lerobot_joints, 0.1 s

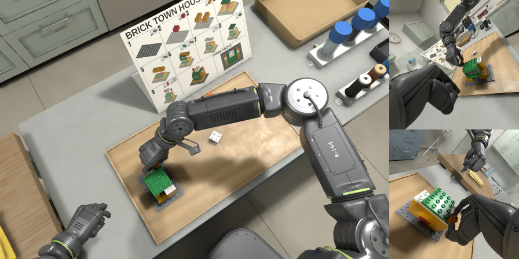R joints 95 35 -104 88 118 -45 -38, 545 -53 933, 0 3 -100, 19 98 3, 7, tips 14 25 90, 16 51 92, 6 38 52, -9 36 47, -18 35 42. L joints 86 57 -90 98 128 -44 -47, 527 134 976, 2 -32 -95, -33 89 -31, 0, tips 17 -37 67, 15 -40 104, 5 -37 62, -8 -34 55, -19 -32 50. Torso joints 688. Base. Camera 323 29 1733, 25 -28 -93, -73 -68 1
{"right_j1.pos": 94.7, "right_j2.pos": 35.3, "right_j3.pos": -104.1, "right_j4.pos": 88.3, "right_j5.pos": 117.6, "right_j6.pos": -45.4, "right_j7.pos": -38.2, "right_grip.pos": 9, "right_thumb_x.pos": 14.3, "right_thumb_y.pos": 24.7, "right_thumb_z.pos": 90.2, "right_index_x.pos": 16.2, "right_index_y.pos": 50.9, "right_index_z.pos": 91.8, "right_middle_x.pos": 5.7, "right_middle_y.pos": 37.6, "right_middle_z.pos": 52.4, "right_ring_x.pos": -8.6, "right_ring_y.pos": 35.9, "right_ring_z.pos": 46.7, "right_little_x.pos": -18.3, "right_little_y.pos": 35.1, "right_little_z.pos": 42.3, "left_j1.pos": 85.8, "left_j2.pos": 56.6, "left_j3.pos": -90.4, "left_j4.pos": 97.8, "left_j5.pos": 127.9, "left_j6.pos": -44.0, "left_j7.pos": -46.8, "left_grip.pos": 0, "left_thumb_x.pos": 17.3, "left_thumb_y.pos": -36.8, "left_thumb_z.pos": 67.5, "left_index_x.pos": 14.6, "left_index_y.pos": -40.2, "left_index_z.pos": 104.3, "left_middle_x.pos": 5.0, "left_middle_y.pos": -36.6, "left_middle_z.pos": 62.3, "left_ring_x.pos": -8.0, "left_ring_y.pos": -33.8, "left_ring_z.pos": 55.3, "left_little_x.pos": -19.0, "left_little_y.pos": -32.4, "left_little_z.pos": 49.7, "t1.pos": 688.0, "forward.pos": 0.0, "left.pos": 0.0, "turn_left.pos": 0.0}

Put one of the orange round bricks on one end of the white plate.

{"right_j1.pos": 95.6, "right_j2.pos": 35.8, "right_j3.pos": -103.8, "right_j4.pos": 88.7, "right_j5.pos": 117.9, "right_j6.pos": -46.1, "right_j7.pos": -37.7, "right_grip.pos": 10, "right_thumb_x.pos": 14.3, "right_thumb_y.pos": 22.2, "right_thumb_z.pos": 90.2, "right_index_x.pos": 16.7, "right_index_y.pos": 52.5, "right_index_z.pos": 91.8, "right_middle_x.pos": 5.7, "right_middle_y.pos": 37.6, "right_middle_z.pos": 53.2, "right_ring_x.pos": -8.7, "right_ring_y.pos": 36.2, "right_ring_z.pos": 46.4, "right_little_x.pos": -18.0, "right_little_y.pos": 35.1, "right_little_z.pos": 42.2, "left_j1.pos": 87.8, "left_j2.pos": 51.4, "left_j3.pos": -92.8, "left_j4.pos": 98.2, "left_j5.pos": 124.7, "left_j6.pos": -39.9, "left_j7.pos": -40.9, "left_grip.pos": 0, "left_thumb_x.pos": 17.3, "left_thumb_y.pos": -36.9, "left_thumb_z.pos": 67.5, "left_index_x.pos": 14.6, "left_index_y.pos": -40.3, "left_index_z.pos": 104.3, "left_middle_x.pos": 5.0, "left_middle_y.pos": -36.6, "left_middle_z.pos": 62.2, "left_ring_x.pos": -8.0, "left_ring_y.pos": -33.8, "left_ring_z.pos": 55.3, "left_little_x.pos": -19.0, "left_little_y.pos": -32.5, "left_little_z.pos": 49.7, "t1.pos": 689.6, "forward.pos": 0.0, "left.pos": -0.1, "turn_left.pos": 0.0}
